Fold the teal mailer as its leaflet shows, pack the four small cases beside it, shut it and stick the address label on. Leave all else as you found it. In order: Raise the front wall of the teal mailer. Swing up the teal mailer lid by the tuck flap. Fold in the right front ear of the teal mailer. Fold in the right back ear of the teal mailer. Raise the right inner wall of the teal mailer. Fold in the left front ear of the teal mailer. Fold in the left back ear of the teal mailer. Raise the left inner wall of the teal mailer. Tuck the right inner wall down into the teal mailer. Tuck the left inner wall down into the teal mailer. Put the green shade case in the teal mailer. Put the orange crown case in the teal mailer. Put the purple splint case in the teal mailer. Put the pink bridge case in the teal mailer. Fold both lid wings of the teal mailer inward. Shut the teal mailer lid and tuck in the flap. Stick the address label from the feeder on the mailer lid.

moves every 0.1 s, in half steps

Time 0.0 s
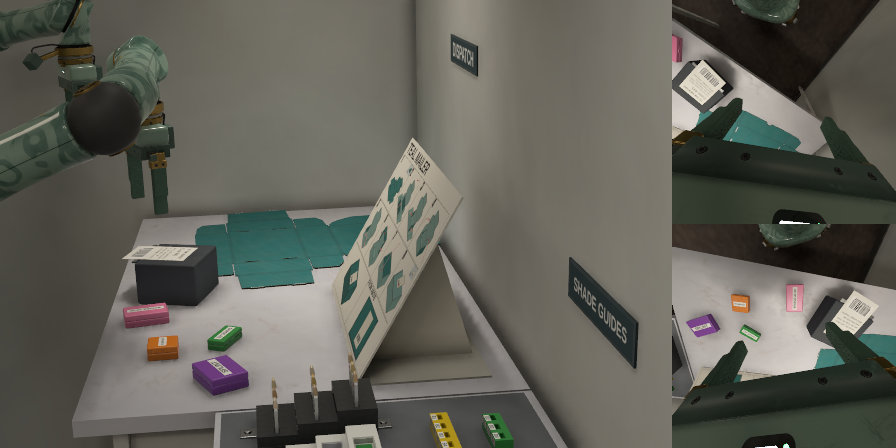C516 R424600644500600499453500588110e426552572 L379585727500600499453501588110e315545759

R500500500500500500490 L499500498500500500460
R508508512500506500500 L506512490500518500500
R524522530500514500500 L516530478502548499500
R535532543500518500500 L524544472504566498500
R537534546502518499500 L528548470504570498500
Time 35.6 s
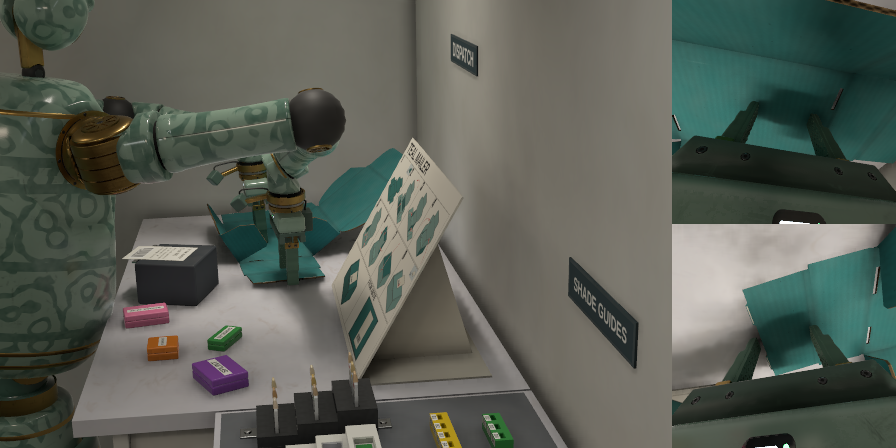C516 R474650698498600508478492597070e491565629 L457650764506600500483501599069e383587777

R499496516
R497482524
R495466525
R492454533
R490446546
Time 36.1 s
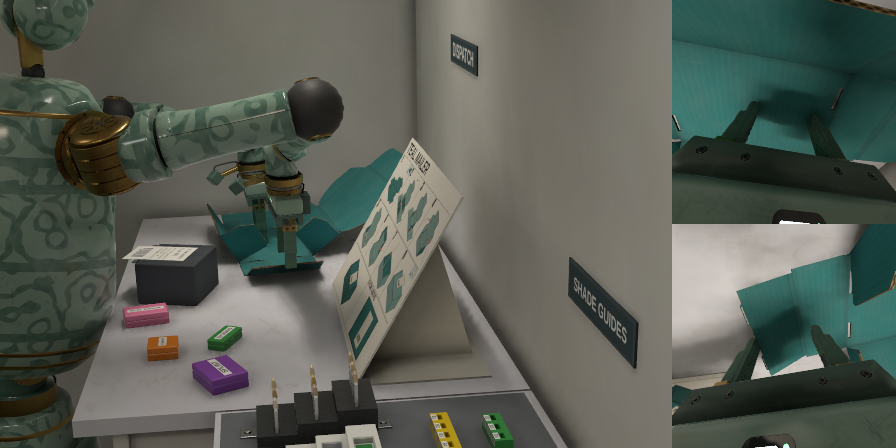C516 R473641702499600506478494597072e491562633 L457650764506600501483500599069e383587777

R488450551
R492472538
hold
hold
R502500504
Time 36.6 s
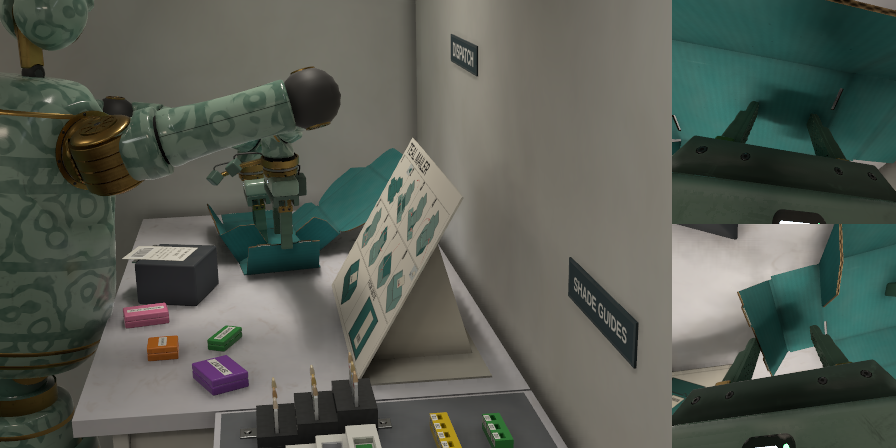C516 R471636708499600508478492597070e490559638 L457650764506600500483501599069e383587777

R502500504503500501460
R504504491511500504460
R506506481518500504460
R504504487513500504468
R502500499
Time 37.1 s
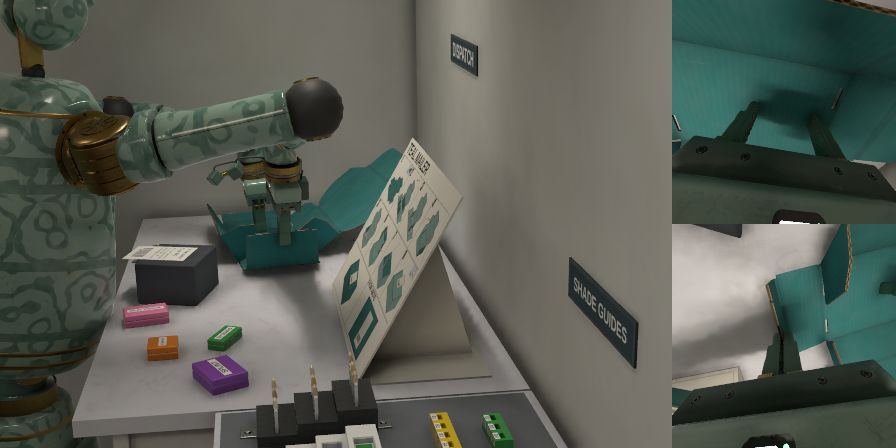C516 R472636705496598517478482596002e490561629 L457650764506600500484501599069e383587777

R500480509497500499500
R497456517492500497500
R493446530487502497500
R492448542487502497500
R489456553487500497500
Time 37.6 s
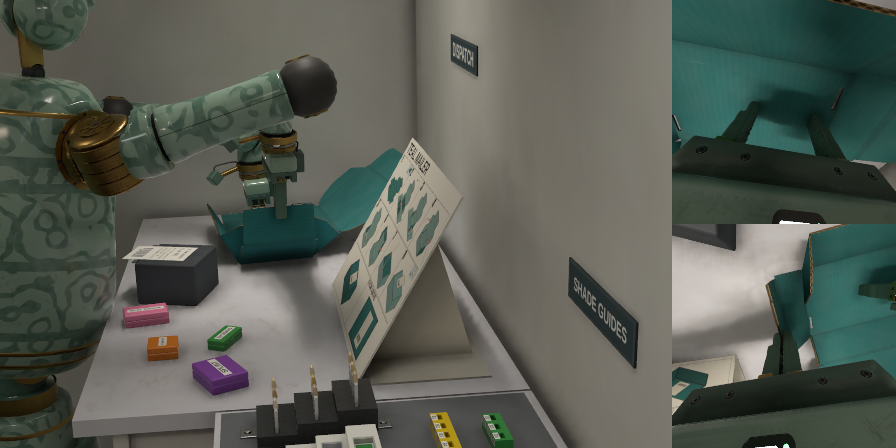C516 R471626712498600509478491597002e488554638 L457650764506600500484501599069e383587777

R487464558487500496500
R487476558489500496500
R490486552494500496500
R496494531
hold
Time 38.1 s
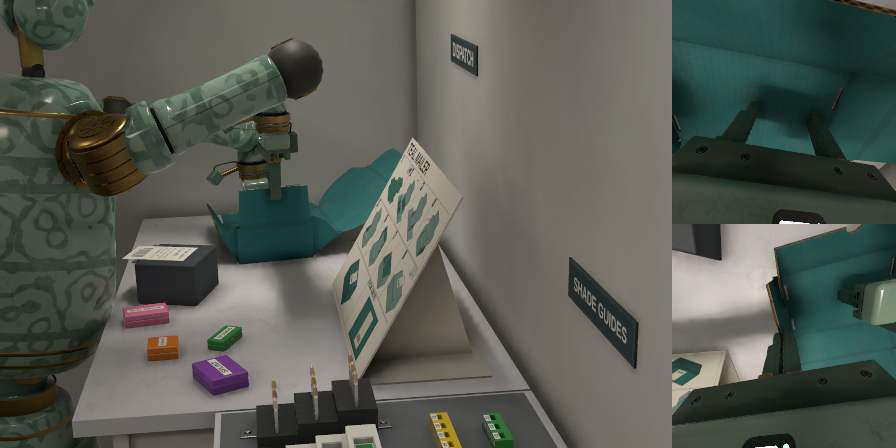C516 R468620725499600499478501598002e483549656 L457650764506600500484501599069e383587777

R502498504
hold
R502498499501500497500 L499526494
R509498478501496497500 L500526469501496502500
R517498453501492497500 L502526438501492502500
R523498439502488499500 L504526419503490501500
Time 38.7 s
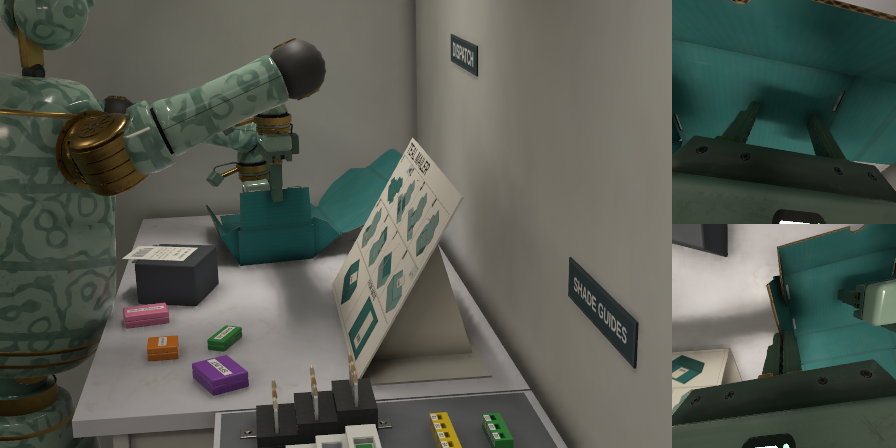C516 R469620720500600500475500597002e485549650 L457650759505600500480501598068e385587776

R524498436502488499500 L505526417502490499500
R520498438500488500500e507490438 L502526420503490501500
R519496441497488499500e504492442 L503526422501490502500
R520496438497488499500e503498440 L502526420501490502500
R520496443500488500500 L502526425501490502500
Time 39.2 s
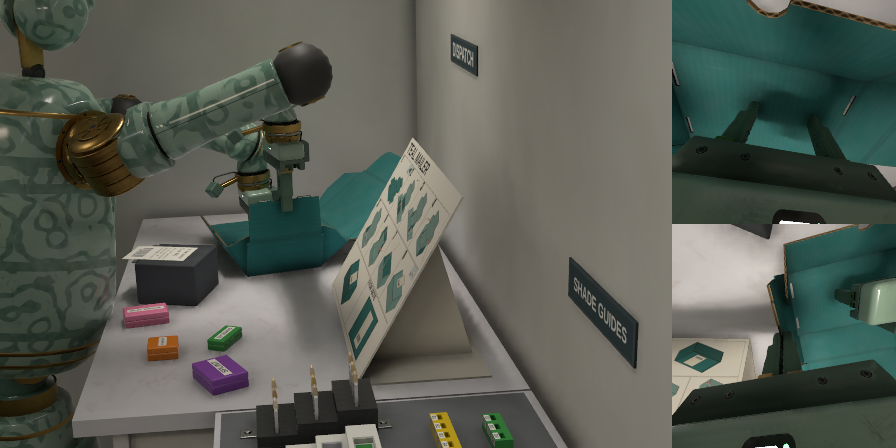C516 R474620702500600500466500594002e487549632 L459650739506600501470501595069e391585769

R511496465 L501526453501494502500
R505494488497496499500
hold
L496526497
hold
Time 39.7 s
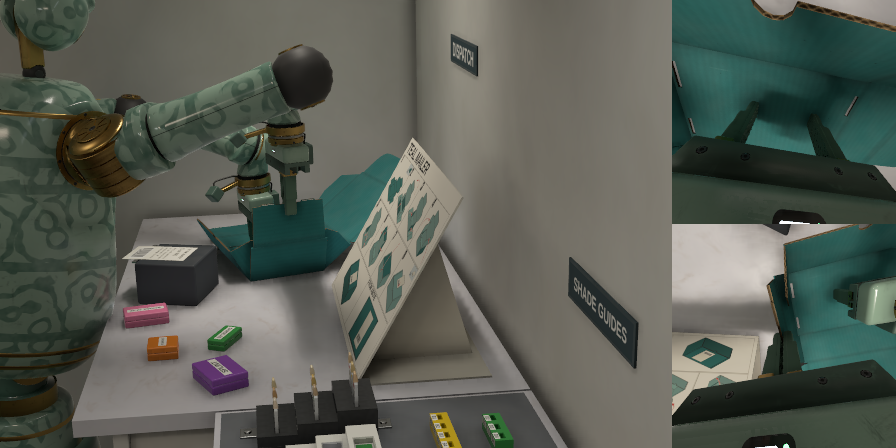C516 R476620698500600500463500593002e487549628 L459650733505600501468501595069e393585767

R500494500500498500540
R499486503500500500540
R499474503500504500540
R499468503498504501530
R498466505 L495518498
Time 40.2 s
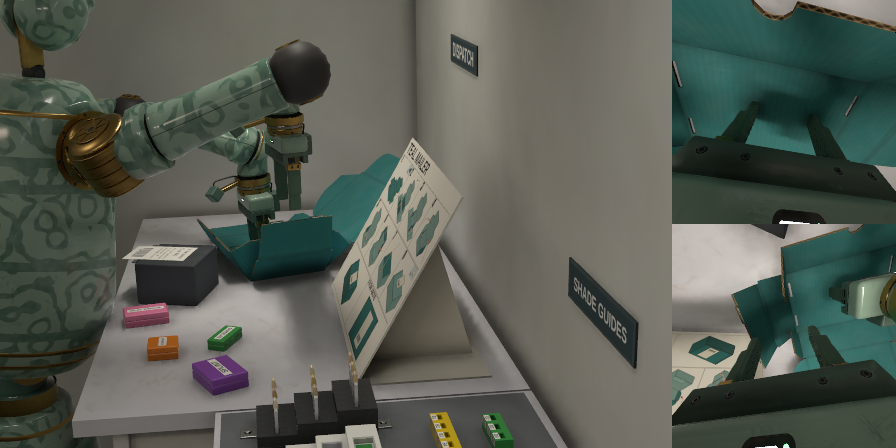C516 R475615698500600500465500594070e486547628 L459650733505600501468501595069e393585767

R496480513 L491472509
R490496521 L483420524500498504500
R486502525 L473388545498496505500
R483502524 L458394559497496508500
R486504525 L431424559496498506500
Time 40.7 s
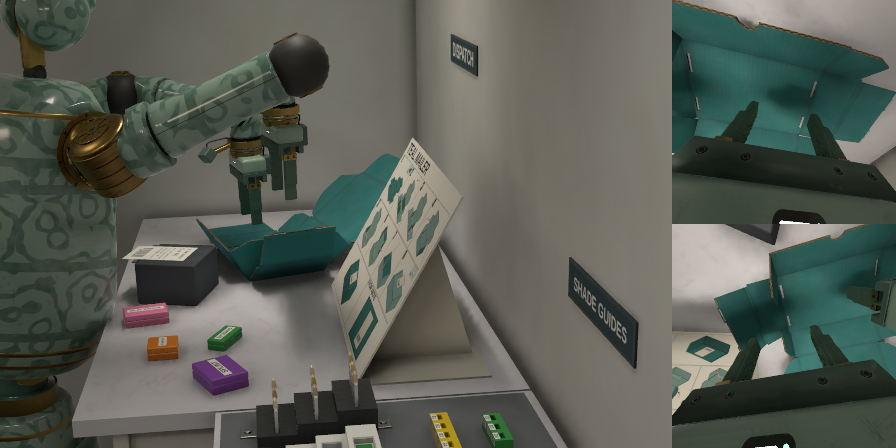C516 R473613704500600500465500594070e485545634 L453630743502600500465500594070e387572774

R487510527 L403458552495500503500
R481530539 L387484542494500501500
R475556548 L387502528495500498500
R481588541 L404526515496500500500
R488614529 L428550508
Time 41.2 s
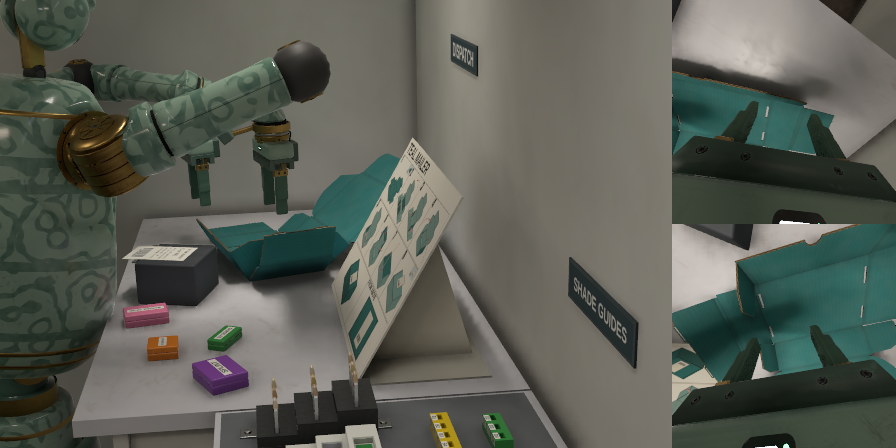C516 R468625715500600499465501594070e486551647 L426628753503600496465505594070e362570791

R496628513 L461576502
R499624503 L486590498
R499586498 L495562498498502501500
R499542498
R499522498
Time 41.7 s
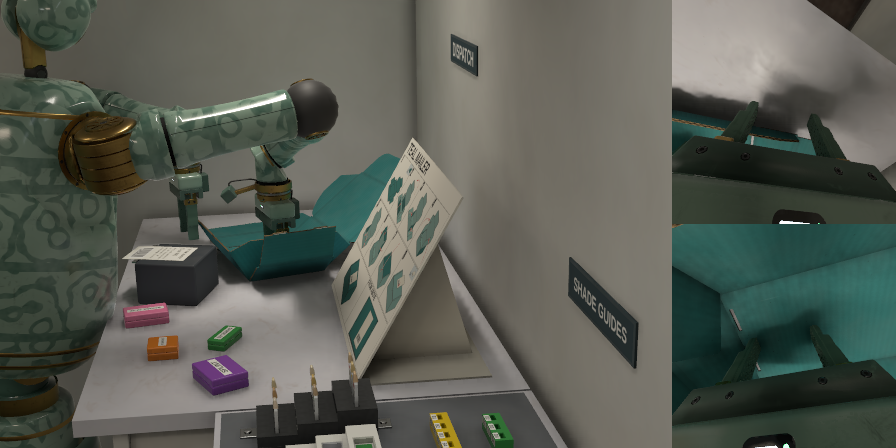C516 R467651716500600499465500594070e488565654 L421644753502600495466505594070e358580793

R499518498 L499498498
R499520498
hold
hold
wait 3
L504500503
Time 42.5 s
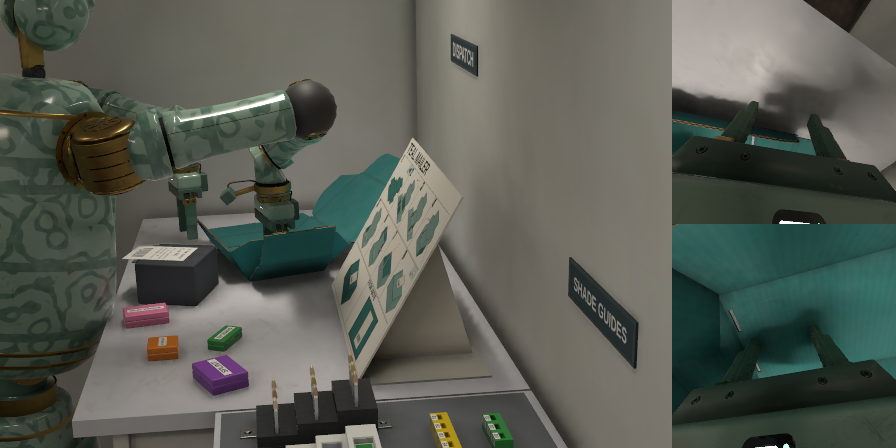C516 R467651716501600500465500594070e488566654 L421644753502600495466505594070e358580793

hold
hold
hold
L501500502500500500460
L502500504500498500460
L502500504500498500460
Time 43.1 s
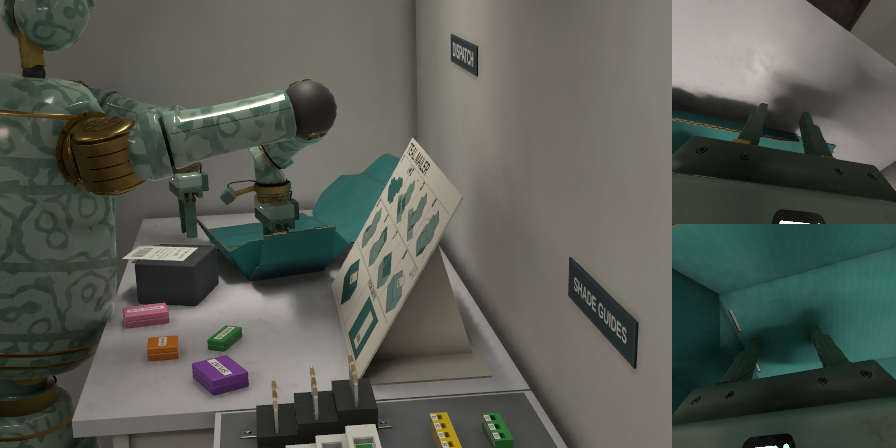C516 R467651716501600500465500594070e488566654 L421644753502600495465505594031e358580793

L504500504500500500469
L529502517495500498500
L557502527489500496500
L569502526487500496500
L573502512486500494500
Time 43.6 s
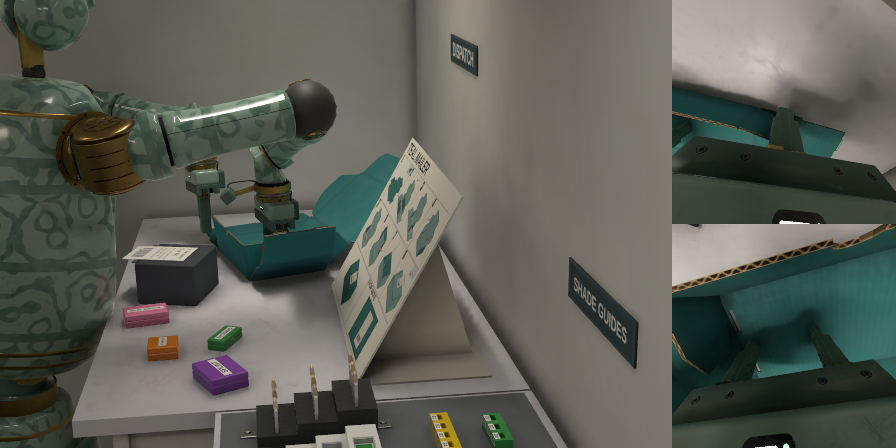C516 R467651717501600500465500594070e488566654 L431644758504599488465512593000e362583791

L569502490491500496500
L560500467
L540500446499500498500
L521500435
L502500438
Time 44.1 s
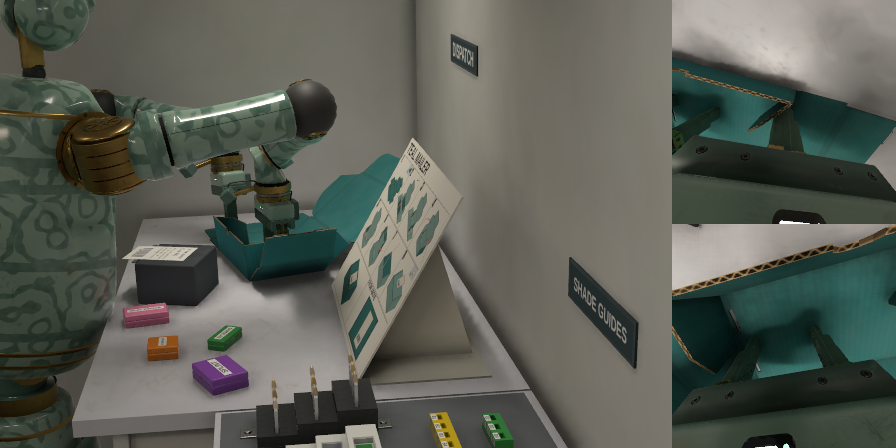C516 R467651717501600500465500594070e488566654 L444644749506598484465517592000e375584784

L491500451e508504494
L490500471
L504500496
L543500527497500499500
L577498555495500498500
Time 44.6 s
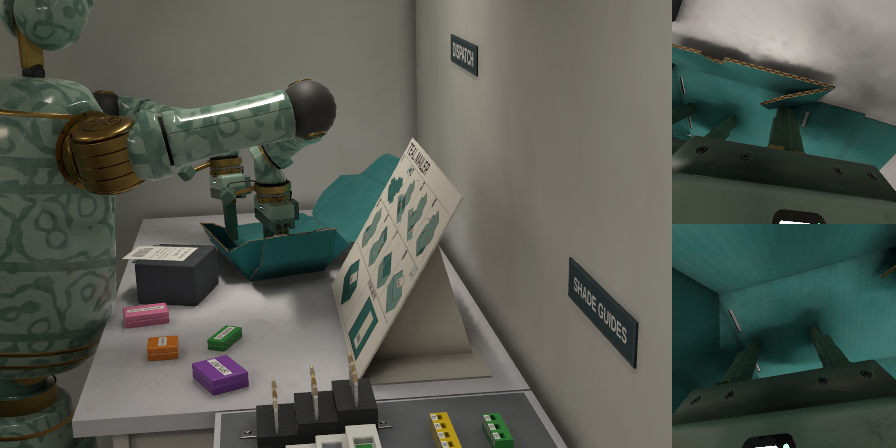C516 R467651717501600500465500594070e488565654 L445644741506598484466518592000e378585782

L570498577496500493500
L543500595498500487500
L518502610501500484500
L503506617503502479500
L511508615498504465500
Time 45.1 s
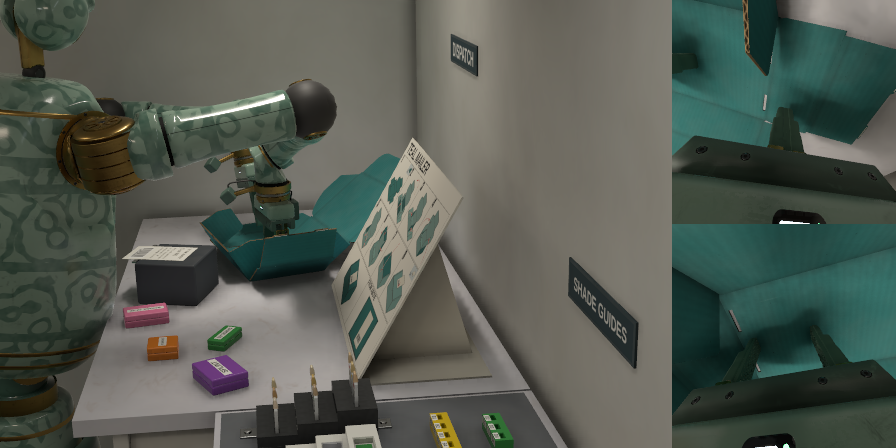C516 R467651717500600500465500594070e488565654 L457644769518597481469524592000e375589783

L531508601494504458500
L558512569496502471500
L583518536500500487500
L569516512
L530508503
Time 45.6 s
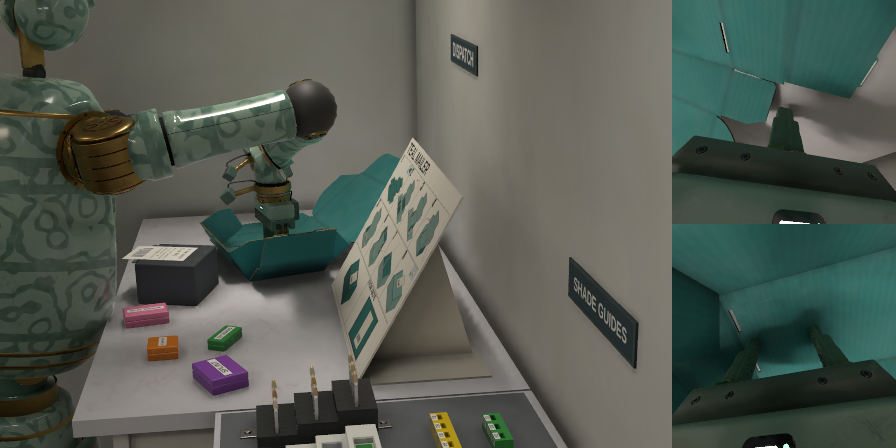C516 R467651717500600500465500594070e488565654 L471647784538590477477533592000e382594776

hold
L503500501
L504500500499500498500
L502500495
L500500487499498503500
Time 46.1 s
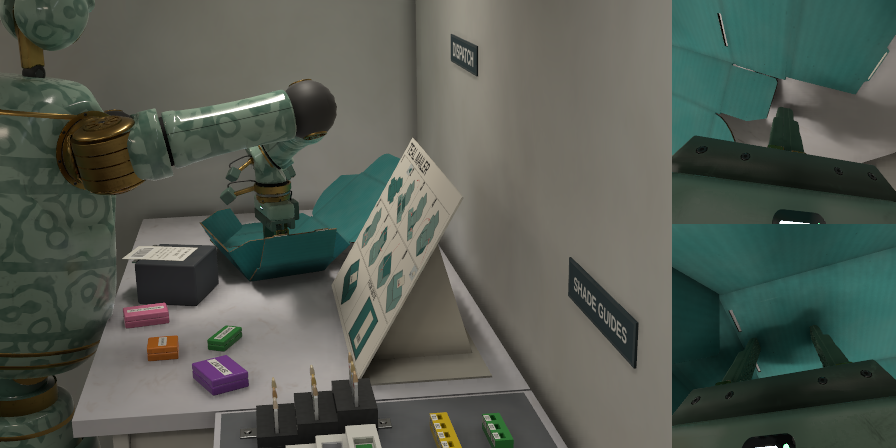C516 R467651717501600500465500594070e488565654 L473647784539589478477533592000e382594776

L503498483
L504498482
L498490483
L489476479
L484464463499502503500
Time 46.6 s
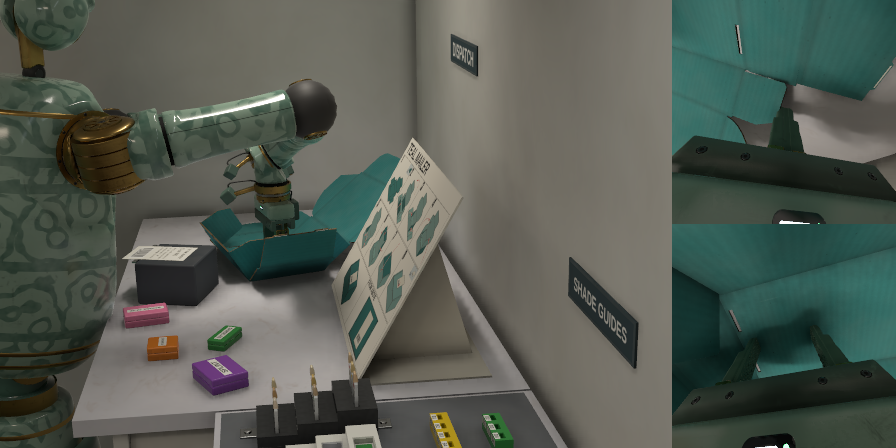C516 R467651717500600500465500594070e488565654 L472645781538590479475532592000e380593779

L484460446496500506500
L495472420501498515500
L511490402512496528500
L525510407520494530500e574464438
R501520497 L534534426520496526500e582480418
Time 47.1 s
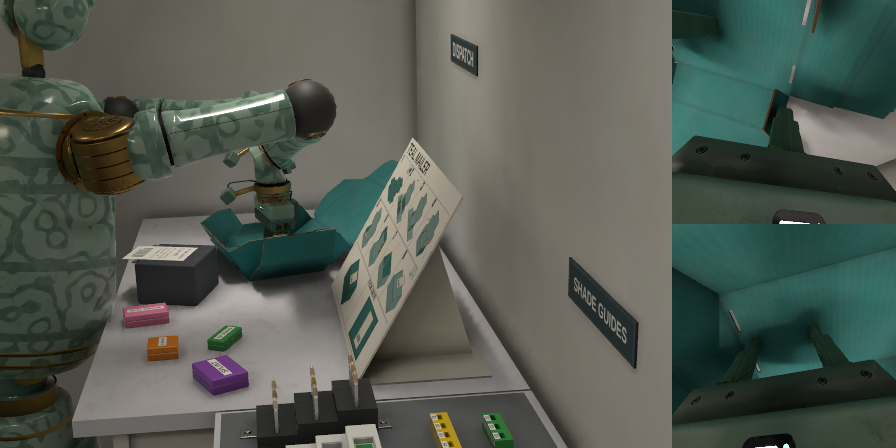C516 R467651717501600500465500594070e488565654 L471639760522597488468519593000e387586773

L530528458515498517500
L513512482
L487480487504498498500
L459442476505498493500
L441422485503500501500
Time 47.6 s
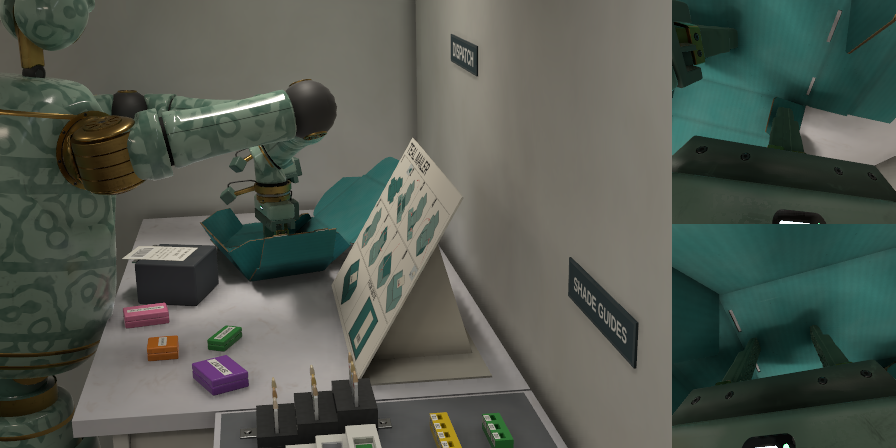C516 R467651717500600500465500594070e488565654 L471636752518598497466509593000e391581770

L432424512495500516500
L432448548492500520500
L434482578493500517500
L437512592496500513500
L444532593498500510500
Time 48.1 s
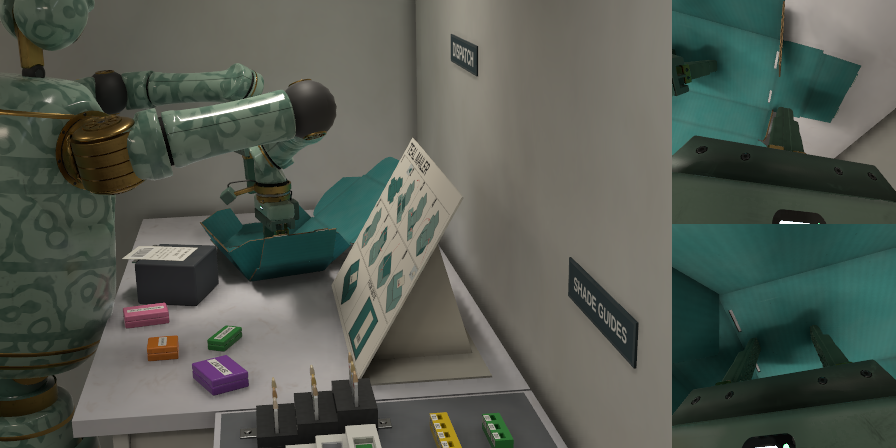C516 R467651717500600500465500594070e488565654 L452626766505600493464508593000e378575782

L450548591498502505500
L452560587
L466548562
L487520527
hold
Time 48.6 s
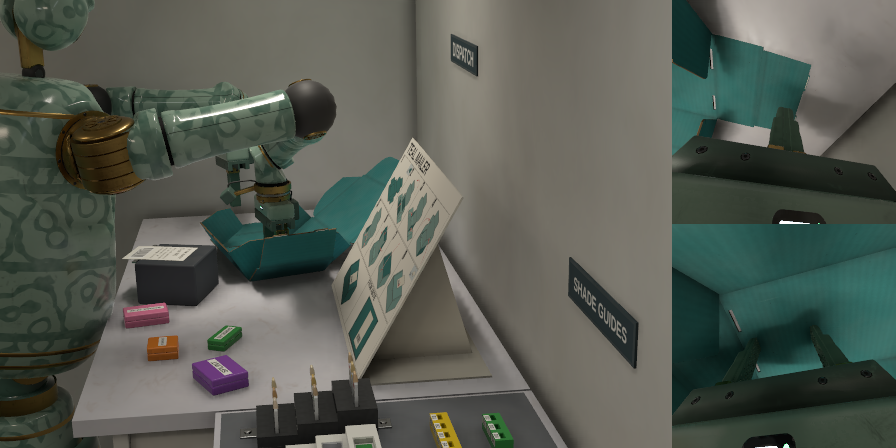C516 R467651717500600500465500594070e488565654 L442637784503600492465508593000e368582788

hold
L503502501
hold
L502506499500500500540
L502526499500500500540
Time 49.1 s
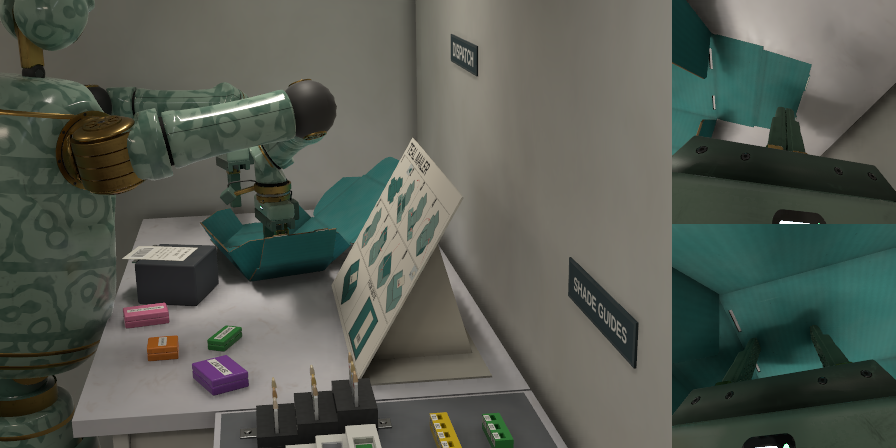C516 R467651717500600500465500594070e488565654 L442638784503600493465508593016e368582788

L503544501500500500540
L503548501500500500539
L503544501
L501534502
L500524500
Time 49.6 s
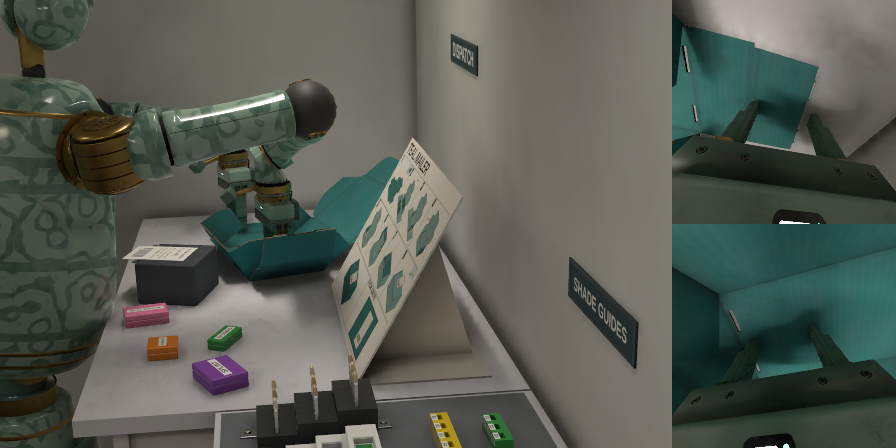C516 R467651717500600500465500594070e488565654 L443650784503600493465508593070e369588787

hold
hold
L505504493
L509504482
L511502477
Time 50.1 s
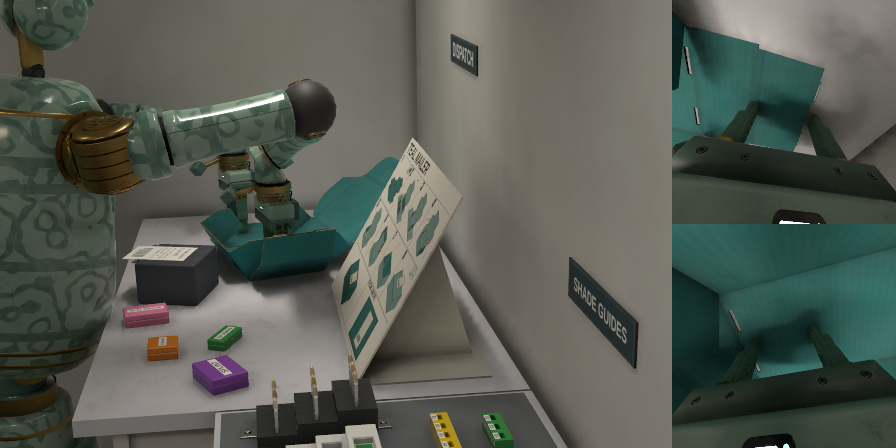C516 R467651717500600500465500594070e488565654 L443650783503600494465507593071e370589786

L511500477
L507500483
L508500485
hold
hold
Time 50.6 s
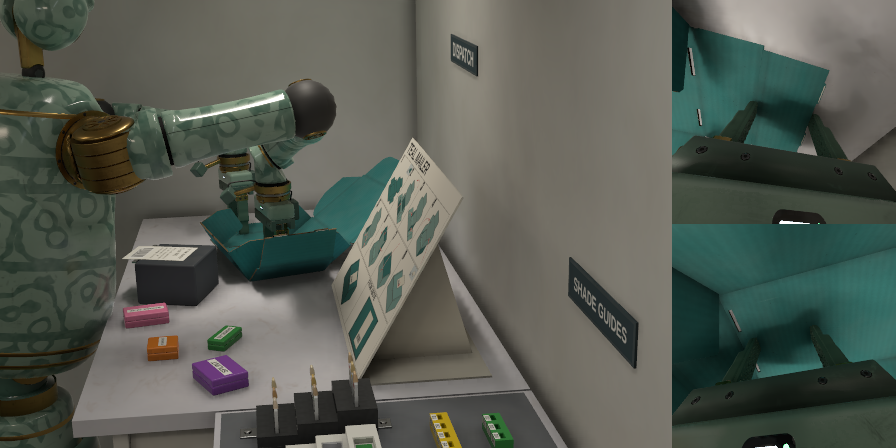C516 R467651717500600500465500594070e488565654 L444650781503600495464506593072e370589786

L505490488
L505480488
L507472487
L509464482
L511458474
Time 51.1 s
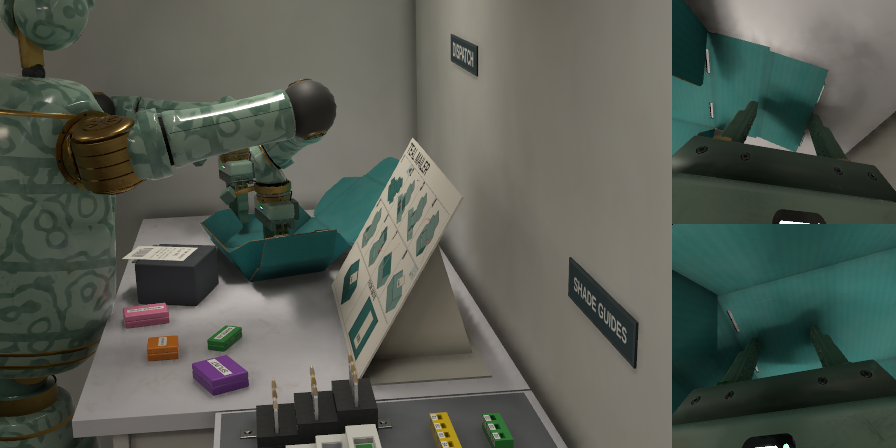C516 R467651717500600500465500594069e488565654 L444643780503600494465506593071e371586786

L512462476
L503496501
L491528527
L489544532
L496544518
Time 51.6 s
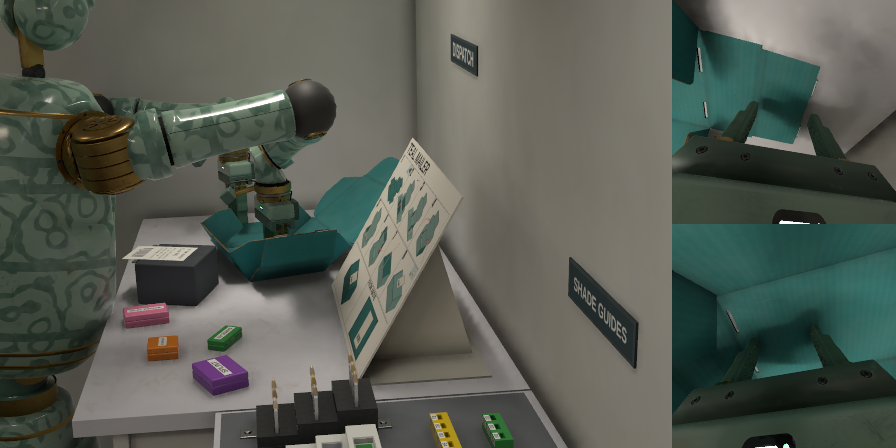C516 R467651717500600500465500594070e488565654 L443647783503600493465508593070e370586787

L500530504
L503514496
L506496486
L510482479
L512466478
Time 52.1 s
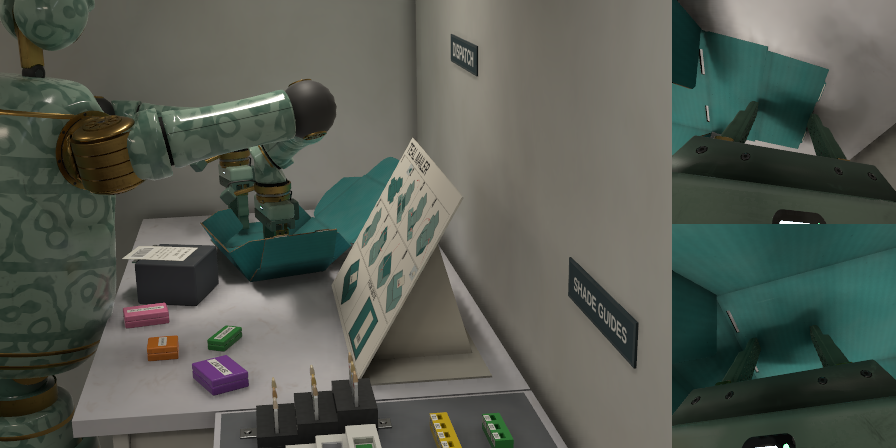C516 R467651717500600500465500594070e488565654 L444646780503600493465508593070e370588786

L511454477
L513448469
L516448465
L511468477
L504492491
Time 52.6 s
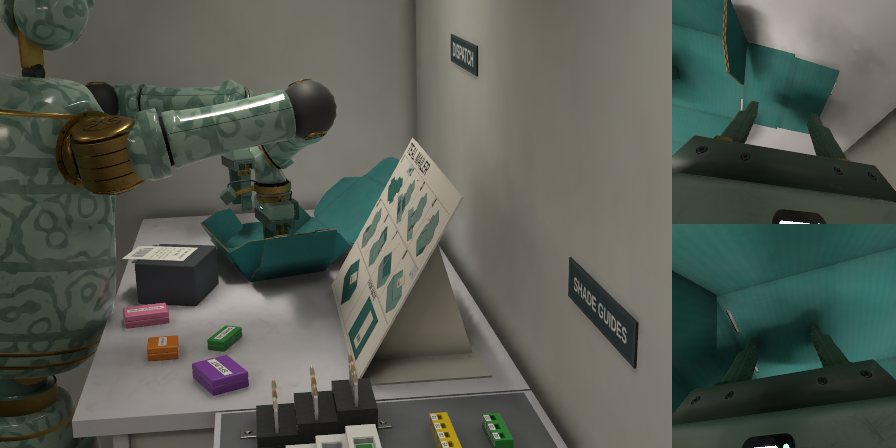C516 R467651717500600500465500594070e488565654 L447635772503600493465508593070e373580785

hold
hold
hold
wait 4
L497504513489500496460
L494506523481500494460
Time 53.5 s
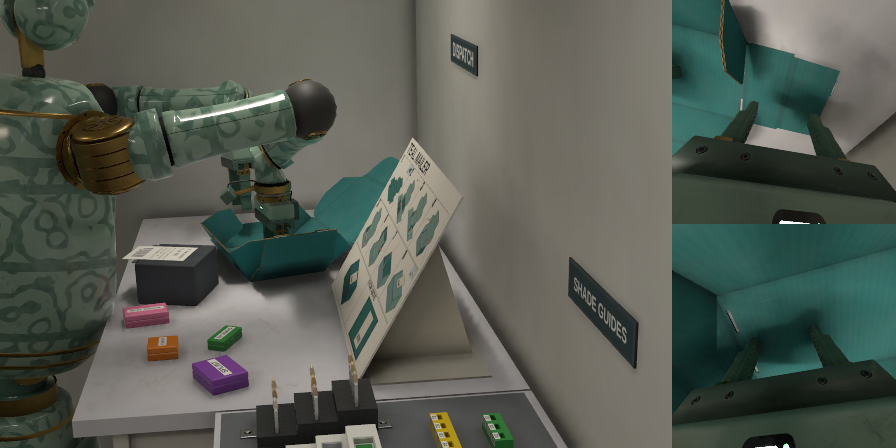C516 R467651717500600500465500594070e488565654 L446635774505599487465514593055e372581786

L496504518487500496460
L498498505497500499460
L504476494503500501500
L508456485506500504500
L513448473511500504500
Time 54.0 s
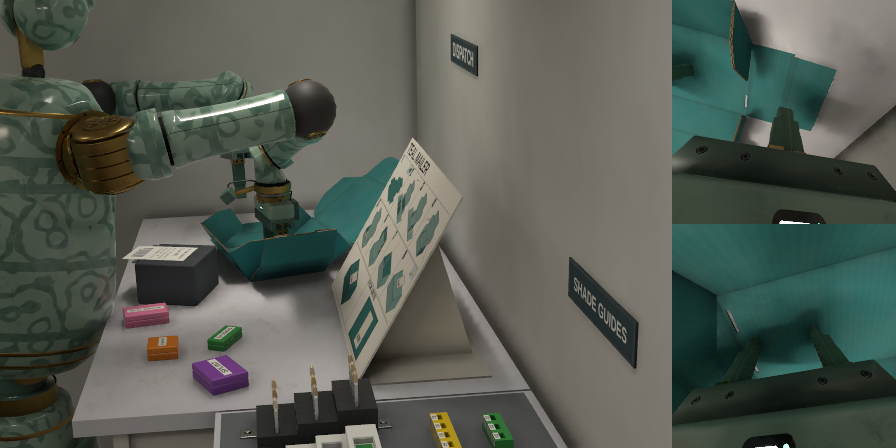C516 R467651717500600500465500594070e488565654 L447629773505599487465514593000e372579786

L517448462513500504500
L520456452513500507500
L524466445512500505500
L523480448511500504500
L519488454508500503500
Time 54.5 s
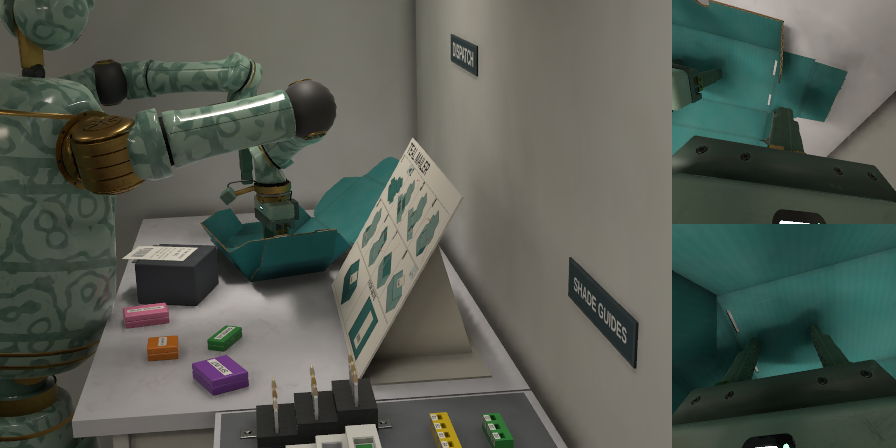C516 R467651717500600500465500594070e488565654 L452619759501600499465501594000e381569779

L511494474504500503500
L505500493
L503502501500500500500
hold
L499504507500500500540
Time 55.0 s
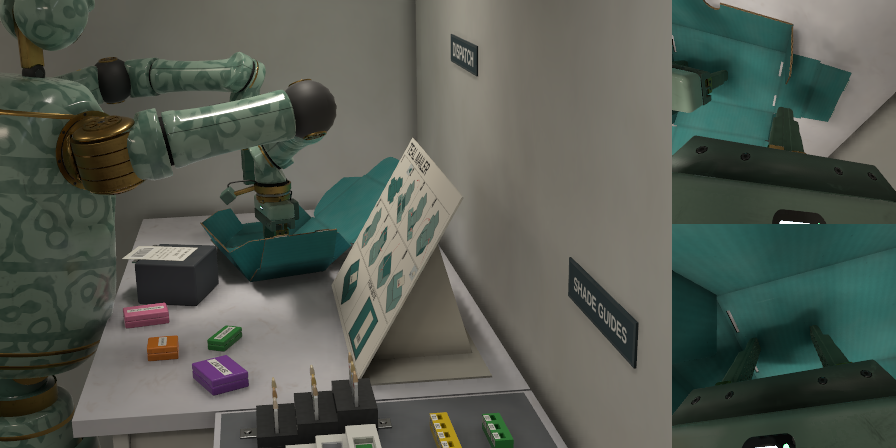C516 R467651717500600500465500594070e488565654 L453619757500600500465500594000e384567777

L489520539497500499540
L474538572495500498540
L466544584492500497533
L469546585492500497500
L472546582495500498500
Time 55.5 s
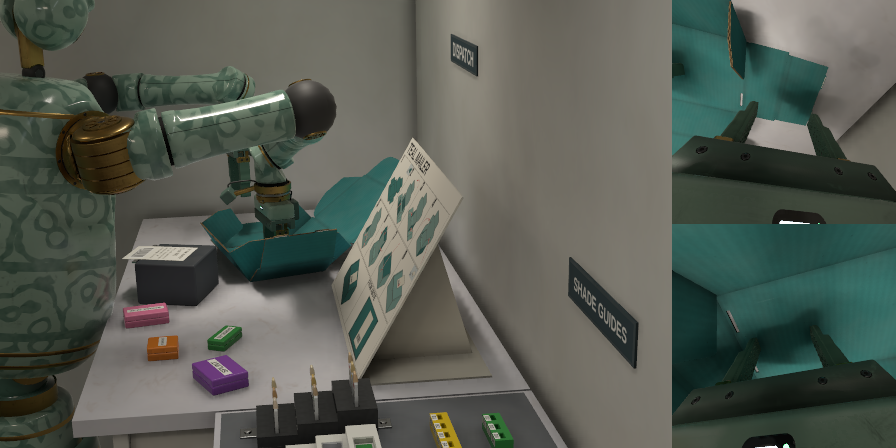C516 R467651717500600500465500594070e488565654 L446629777502600494465506593070e374575785

L472548573495500498500
L481554548
L494560519
L502560504
L503558501
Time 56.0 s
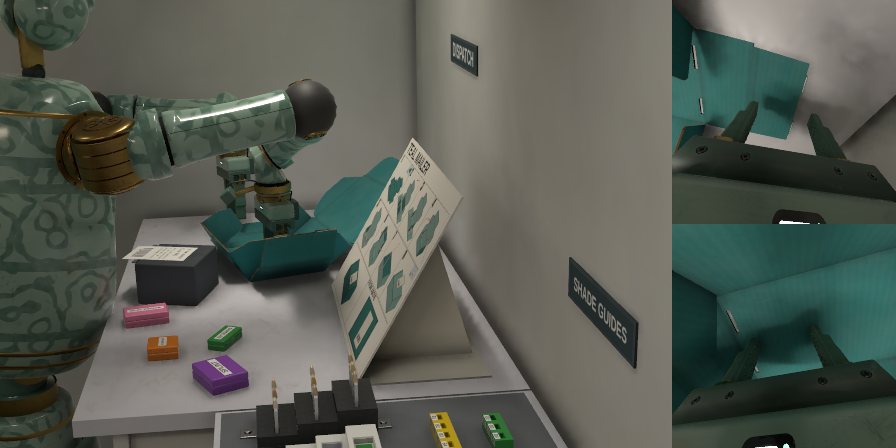C516 R467651717500600500465500594070e488565654 L442645785503600493465508593070e369585788

L502546499
L502530499
L502514499
L500506500
hold
hold
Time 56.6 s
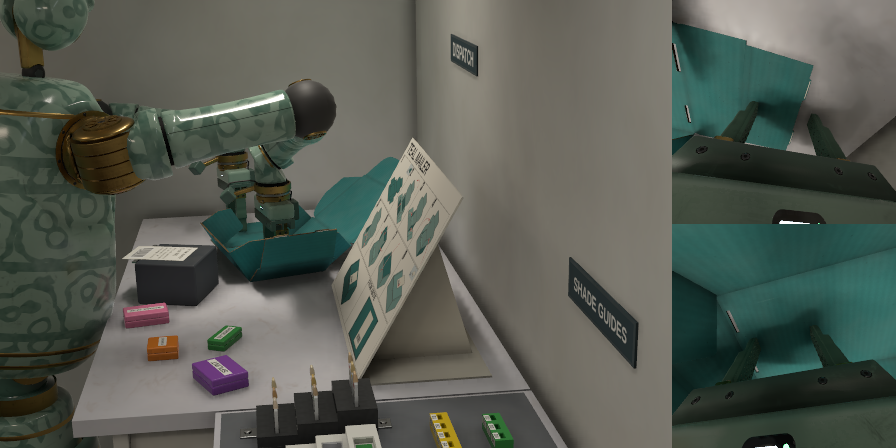C516 R467651717500600500465500594070e488565654 L442650785503600494465507593070e369589787

L504504491
L509504482
L510502475
L510502475
L508502485
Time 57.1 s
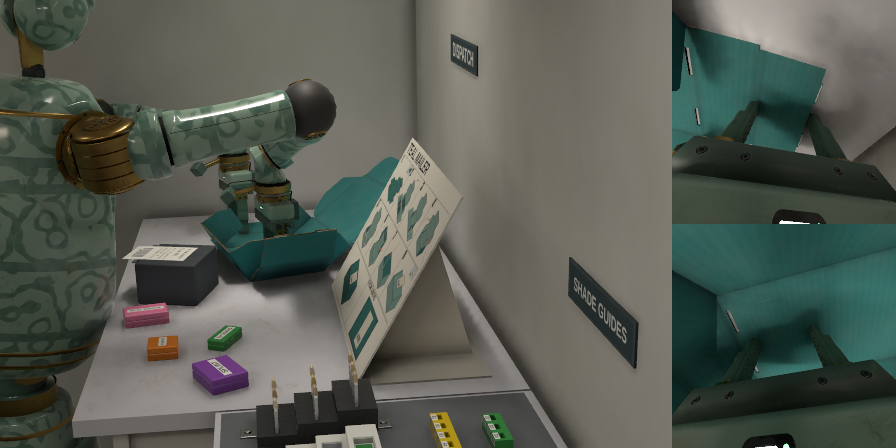C516 R467651717500600500465500594070e488565654 L444650781503600494465507593071e370589786

hold
hold
L505502493
L507502487
hold
hold
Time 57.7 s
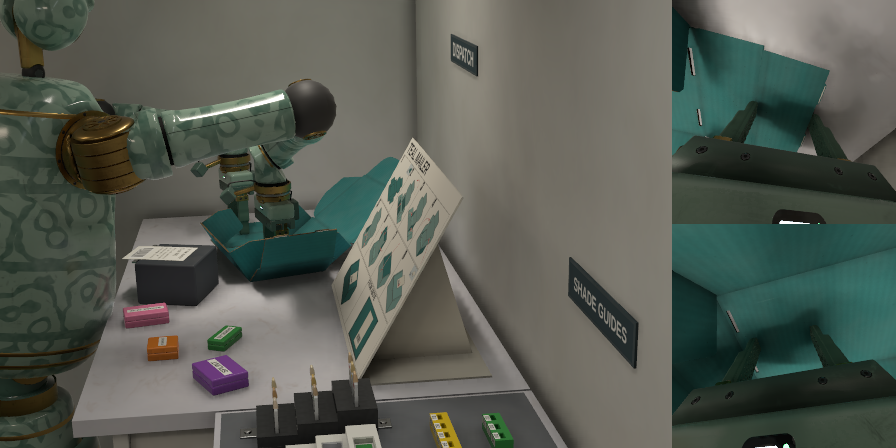C516 R467651717500600500465500594070e488565654 L444650781502600495464506593072e371589786

L507492487
L507482487
L508472485
L509464482
L511460474
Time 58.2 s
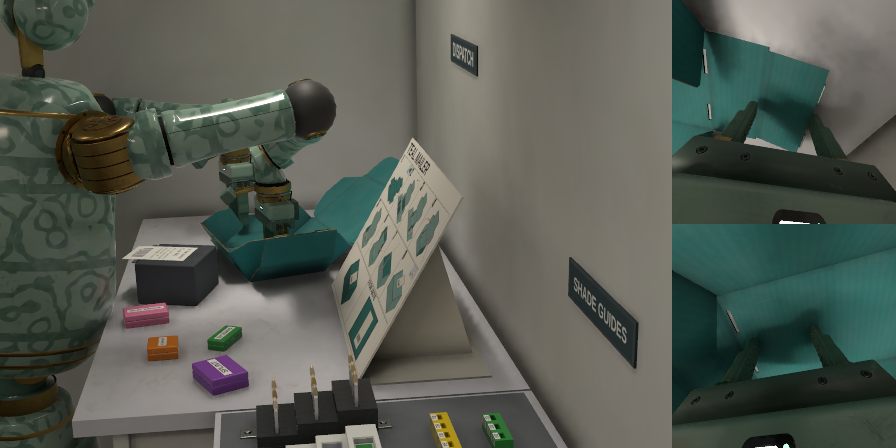C516 R467651717500600500465500594070e488565654 L444644780502600495464506593072e371586786

L513464473
L504496498
L494530523
L491546527
L495544516
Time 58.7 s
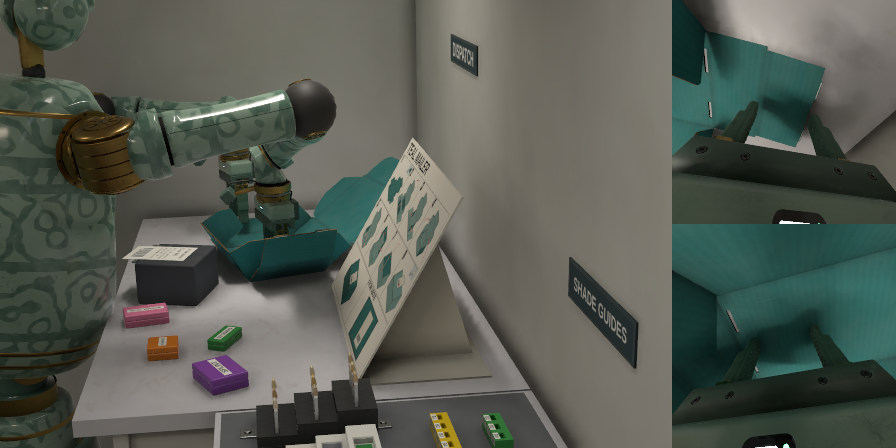C516 R467651717500600500465500594070e488565654 L444646781503600493465507593070e370587786

L500528504
L504512498
L507496487
L510482479
L509468478
